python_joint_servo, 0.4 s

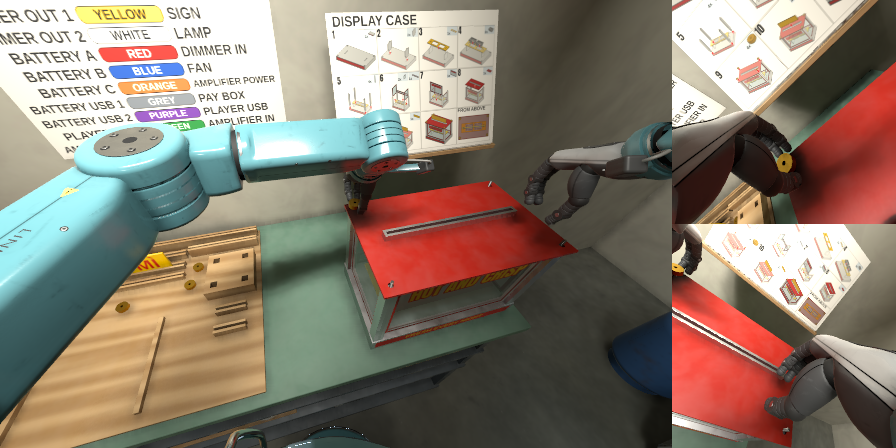R joints 69 79 -46 122 73 -81 40, 439 -360 371, 0 0 -100, 100 0 0, 36, tips 15 21 124, 21 72 125, 4 72 126. L joints 96 -2 -93 73 56 -88 91, 546 -50 293, 0 0 -100, -97 -26 0, 33, tips 13 -23 124, 21 -70 125, 4 -73 125. Torso joints 404. Base. Head 0 45. Camera 120 0 644, 71 0 -70, 0 -100 0
right.servo_j([1.199, 1.372, -0.794, 2.128, 1.266, -1.418, 0.701])
right.gripper.move(0.036)
right.move_thumb(0.015, 0.021, 0.124)
right.move_index(0.021, 0.072, 0.125)
right.move_middle(0.004, 0.072, 0.126)
left.servo_j([1.675, -0.040, -1.620, 1.277, 0.977, -1.543, 1.597])
left.gripper.move(0.033)
left.move_thumb(0.013, -0.023, 0.124)
left.move_index(0.021, -0.070, 0.125)
left.move_middle(0.004, -0.073, 0.125)
torso.move(0.404)
base.move(0.000, 0.000, 0.000)
head.move(0.001, 0.780)

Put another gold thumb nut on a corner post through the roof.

right.servo_j([1.199, 1.373, -0.794, 2.129, 1.266, -1.418, 0.702])
right.move_index(0.021, 0.071, 0.125)
left.servo_j([1.699, -0.040, -1.598, 1.276, 0.994, -1.565, 1.580])
left.gripper.move(0.036)
left.move_thumb(0.014, -0.021, 0.124)
left.move_index(0.021, -0.072, 0.125)
left.move_middle(0.004, -0.072, 0.125)
head.move(0.003, 0.779)
